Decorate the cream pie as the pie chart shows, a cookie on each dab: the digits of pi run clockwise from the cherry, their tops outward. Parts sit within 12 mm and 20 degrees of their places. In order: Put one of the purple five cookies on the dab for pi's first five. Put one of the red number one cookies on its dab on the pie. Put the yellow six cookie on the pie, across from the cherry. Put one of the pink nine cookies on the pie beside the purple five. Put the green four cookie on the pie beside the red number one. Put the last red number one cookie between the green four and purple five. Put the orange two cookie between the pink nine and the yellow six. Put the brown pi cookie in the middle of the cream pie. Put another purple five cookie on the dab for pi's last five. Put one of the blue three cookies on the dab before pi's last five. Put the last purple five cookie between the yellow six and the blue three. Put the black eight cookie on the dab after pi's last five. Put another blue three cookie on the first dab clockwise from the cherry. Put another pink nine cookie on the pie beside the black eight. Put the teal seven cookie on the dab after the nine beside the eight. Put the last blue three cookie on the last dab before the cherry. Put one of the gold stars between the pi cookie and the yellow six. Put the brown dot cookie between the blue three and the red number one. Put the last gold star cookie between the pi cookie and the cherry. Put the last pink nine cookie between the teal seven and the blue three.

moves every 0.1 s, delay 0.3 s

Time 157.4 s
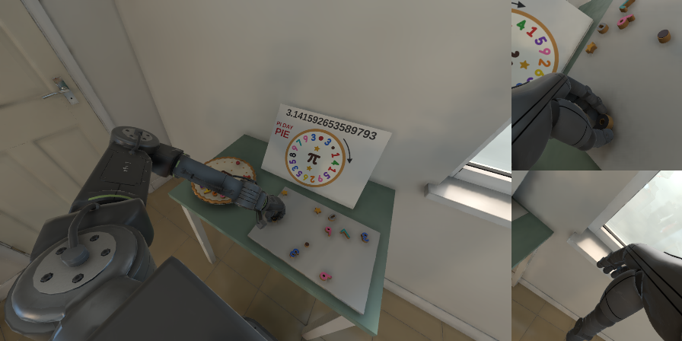C543 R636563283500600500556500583080t513490603i518589604m503590605r489590602l476588586e621527188 L520639337500600501411500454017t513476605i520446606m505445605r492466556l482467550e432562334

L497486501i499504499l500500498
L491474506500499500500r500500498l500500498
L482464514500498500500
L468462524500497500500
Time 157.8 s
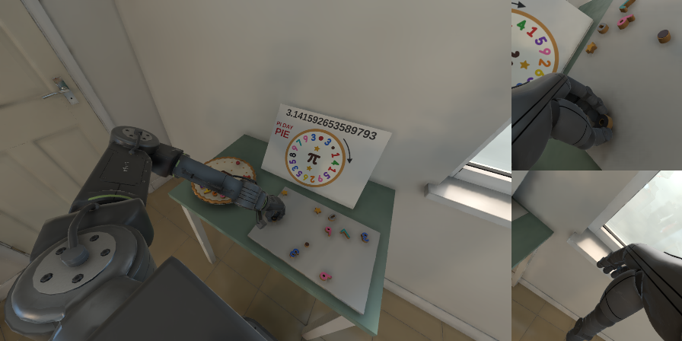C543 R636563283500600500556500583080t513490603i518589604m503590605r489590602l476588586e621527188 L520638337500600501411500454015t512475605i520447606m505447605r492466553l482467549e431560334

L454468535500497500500
L445479542500497500500t501493499r500499499l500499499
L440489546500497500500i499504499
L438496548500496500500r500499499
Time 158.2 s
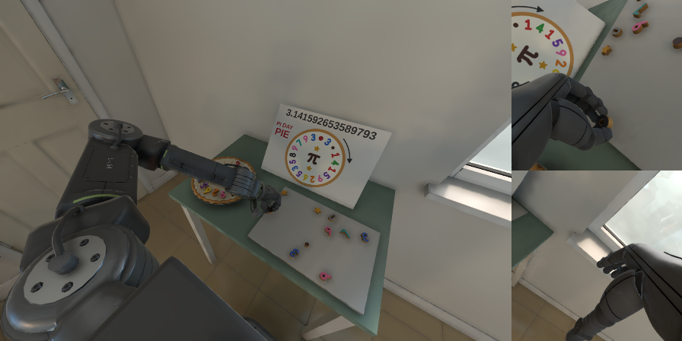C543 R636563283500600500556500583080t513490603i518589604m503590605r489590602l476588586e621527188 L513627343500600501412500452014t513475604i520448606m505448605r492466552l482467547e420554328

L438498548500496500500m500503499l501500499
L438499548500496500500
L438499548500497500500
L437500548500497501500
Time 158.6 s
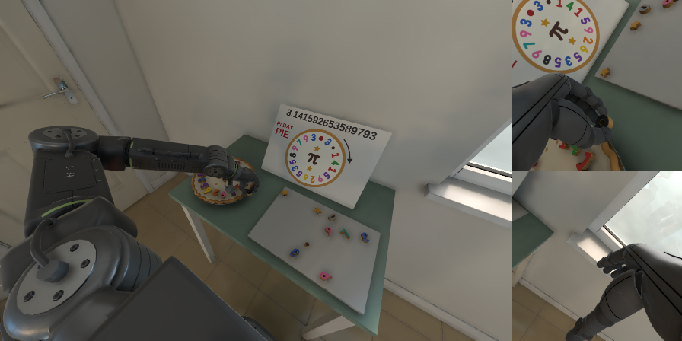C543 R636563283500600500556500583080t513490603i518589604m503590605r489590602l476588586e621527188 L495623357500600500414500449014t513475605i520448606m505448605r492465551l482466546e410554319

L438499548501497501500
L440500546501497500500
L445501543501497500500
L454504535501497501500
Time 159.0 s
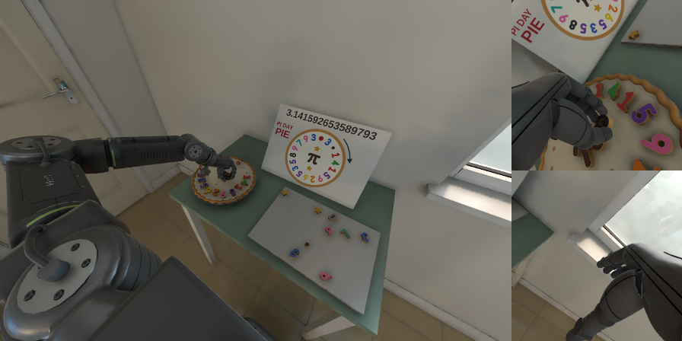C543 R636563283500600500556500583080t513490603i518589604m503590605r489590602l476588586e621527188 L471623376500600499417500445014t513475605i520448606m505448605r492465550l482466545e404554313

L466507526
L480508515
L491505507
L497502502500499500500
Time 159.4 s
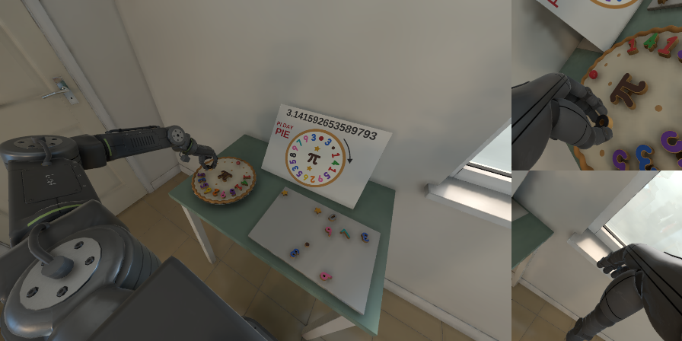C543 R636563283500600500556500583080t513490603i518589604m503590605r489590602l476588586e621527188 L454624389500600500419500442014t513475605i520448606m505448605r492465550l482466545e405554314

hold
hold
hold
hold
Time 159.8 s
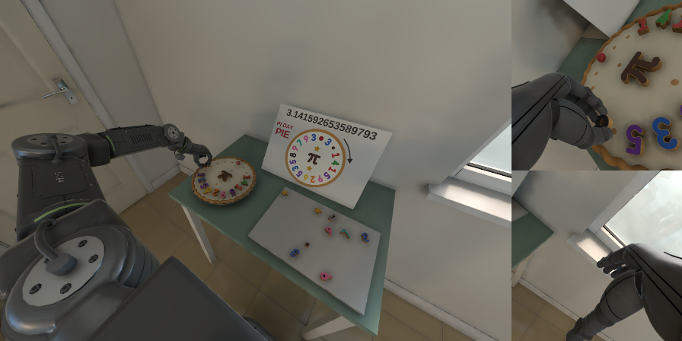C543 R636563283500600500556500583080t513490603i518589604m503590605r489590602l476588586e621527188 L449626394500600500419500441014t513475605i520448606m505448605r492465550l482466545e407555316

hold
L501499498
hold
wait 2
L500504498
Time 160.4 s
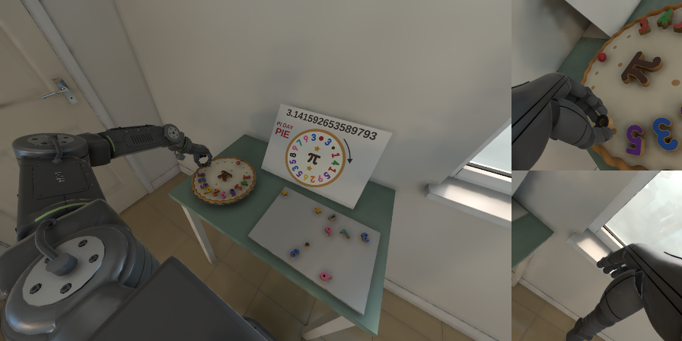C543 R636563283500600500556500583080t513490603i518589604m503590605r489590602l476588586e621527188 L449626393500600500420500441014t513475605i520448606m505448605r492465550l482466545e407555316

L500509498501501500500
L500512498
L500512499
L500509499500500500500
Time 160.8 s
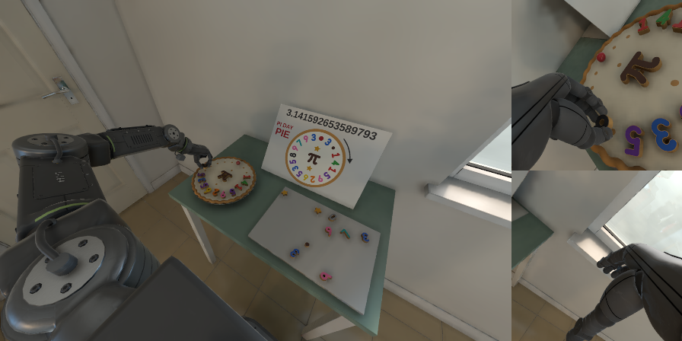C543 R636563283500600500556500583080t513490603i518589604m503590605r489590602l476588586e621527188 L449627393500600500419500441014t513475605i520448606m505448605r492465550l482466545e407555317

L500506499
hold
hold
hold
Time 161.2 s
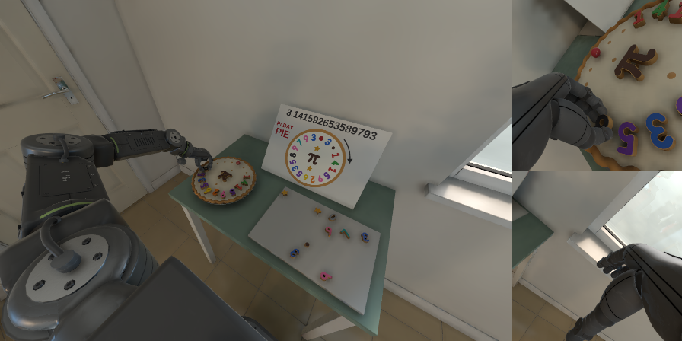C543 R636563283500600500556500583080t513490603i518589604m503590605r489590602l476588586e621527188 L449631393500600501419500441014t513475605i520448606m505448605r492465550l482466545e408555317

Lt500495498i500503499m500502499
L501498499t500498500i500501500m500501500
Lt500501500i500499500m500499500
L500497499t500501500i500498500m500498500
L500497498t500502500i500498500m500498500
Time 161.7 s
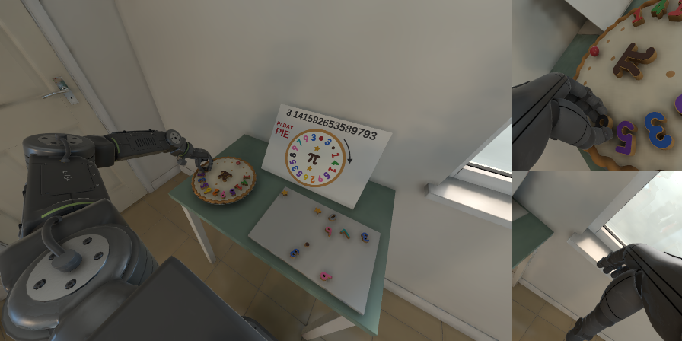C543 R636563283500600500556500583080t513490603i518589604m503590605r489590602l476588586e621527188 L449631393500600500419500441015t513475605i520448606m505448605r492465550l482466545e408556318

L500496498t500502500i500497500m500497500
L500494499t500505500i500494500m500495500r500500501l500500501
L500490499i500495500r500501502l500501502
L500486499i500497500r500501504l500501503
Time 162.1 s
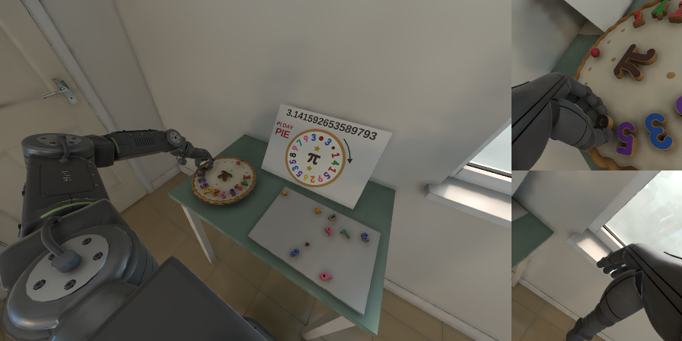C543 R636563283500600500556500583080t513490603i518589604m503590605r489590602l476588586e621527188 L449631393500600501419500441019t512477605i520445606m505445605r492465550l482466545e408555317

L501482497500501500500r500501503l500501503
L509483489500505500500l500500502
L520486478500511500500r500500502
L533491465500517500500t500499500l500500501
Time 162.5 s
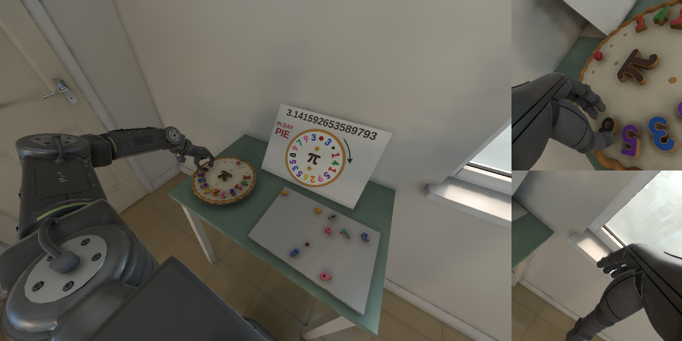C543 R636563283500600500556500583080t513490603i518589604m503590605r489590602l476588586e621527188 L449627393500600501419500441027t512481605i520440606m505441605r492466553l482467548e407555317

L542494456500522500500
L549497449500525500500
L551498446500527500500
L553499444499528500500
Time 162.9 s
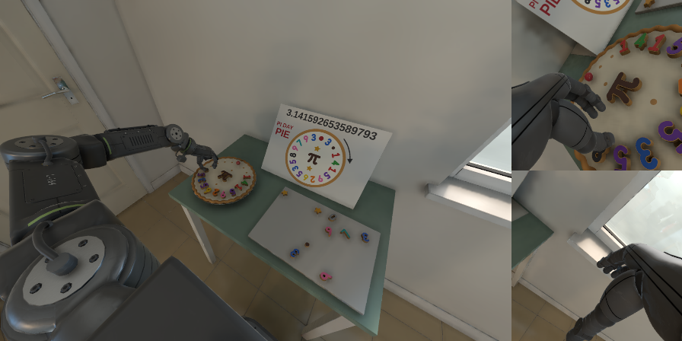C543 R636563283500600500556500583080t513490603i518589604m503590605r489590602l476588586e621527188 L457623385500600501412500453027t512481605i520440606m505441605r492466555l482467549e405554314

L553499444499528499500
L553500444499528499500
L553500444499527499500
L553500444499528500500e521499523
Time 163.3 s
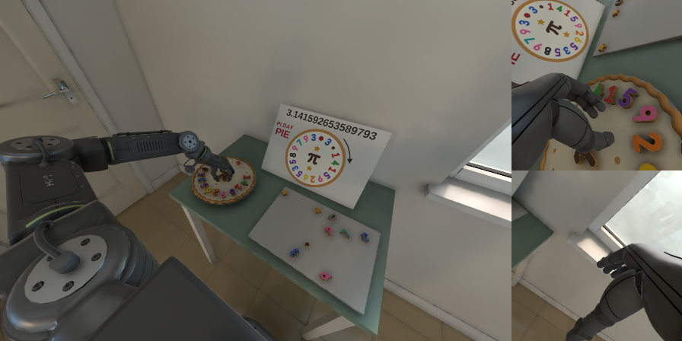C543 R636563283500600500556500583080t513490603i518589604m503590605r489590602l476588586e621527188 L475623368499600501401499483027t512480605i520440606m505441605r492466556l482467550e404554313

L554499444499528500500e528498527
L553499444500528500500e534498529
L553500444500527499500e539500530
L553500444499527499500e545501531
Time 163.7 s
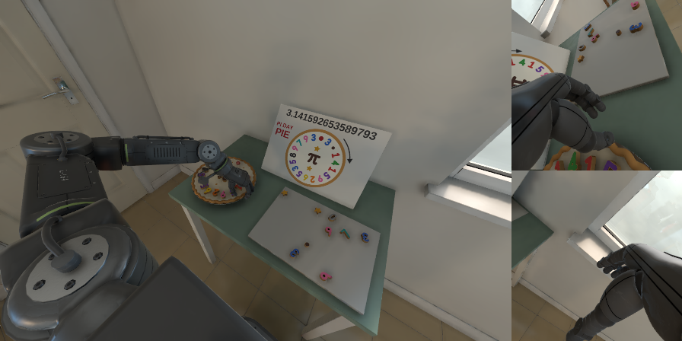C543 R636563283500600500556500583080t513490603i518589604m503590605r489590602l476588586e621527188 L495623346500600501402499520027t512480605i520440606m505441605r492466556l482467550e411554321

L553500444499527499500e554500532
L553502444499528500500
L551505445499527500500
L546513451500525500500
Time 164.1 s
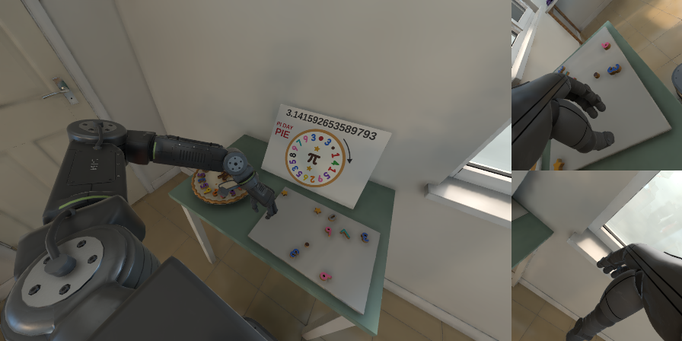C543 R636563283500600500556500583080t513490603i518589604m503590605r489590602l476588586e621527188 L511623330500600501411500546027t512480605i520440606m505441605r492466556l482467550e421554329

L539521458500523499500
L527525471500518499500
L515523482499513499500
L506516492499507499500
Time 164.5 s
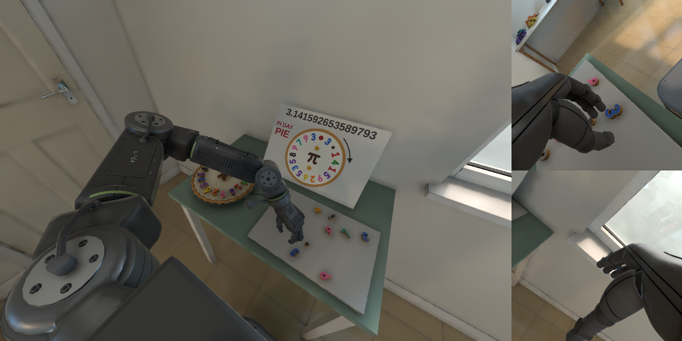C543 R636562283500600500556500583080t513490603i518589604m503590605r489590602l476588586e621527188 L530626311500600501433499574027t512480605i520440606m505441605r492466556l482467550e447556339

Le508504500
hold
L499500499
hold
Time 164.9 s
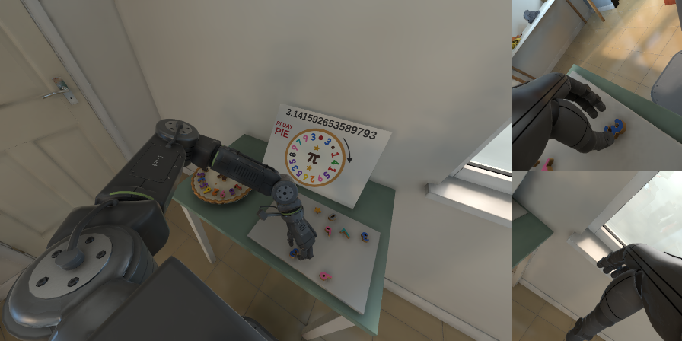C543 R636562283500600500556500583080t513490603i518589604m503590605r489590602l476588586e621527188 L534632307500600500442500581027t512480605i520440606m505441605r492466556l482467550e455561340

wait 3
L498500500
L498500501
hold
L498499500
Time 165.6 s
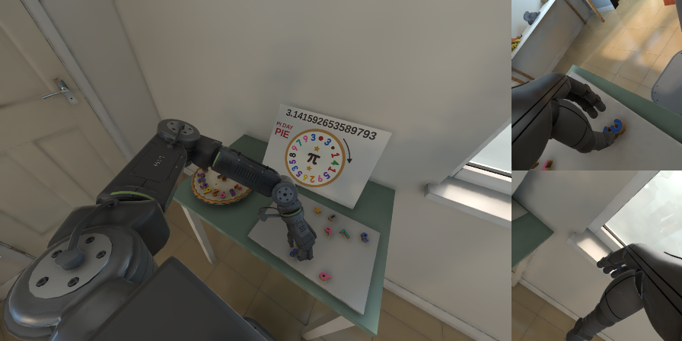C543 R636563283500600500556500583080t513490603i518589604m503590605r489590602l476588586e621527188 L534633307501600500442500581027t512480605i520440606m505441605r492466556l482467550e455561340

hold
hold
hold
L499505499i500501500
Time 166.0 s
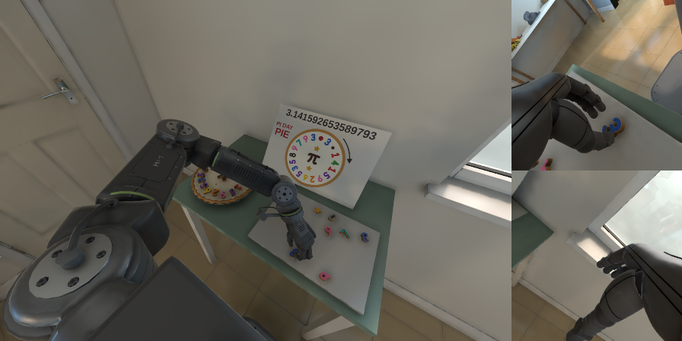C543 R636563283500600500556500583080t513490603i518589604m503590605r489590602l476588586e621527188 L533633307501600500442500581027t512480605i520440606m505441605r492466556l482467550e455561340

L499511499501499501500
L499514499501498501500
L499513500
L499510500
L499507500
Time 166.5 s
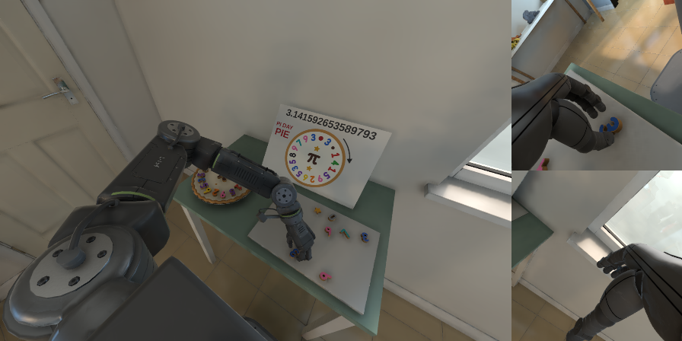C543 R636563283500600500556500583080t513490603i518589604m503590605r489590602l476588586e621527188 L533635307500600500441500581026t512480605i520441606m505441605r492466556l482467550e455562340

hold
hold
hold
hold
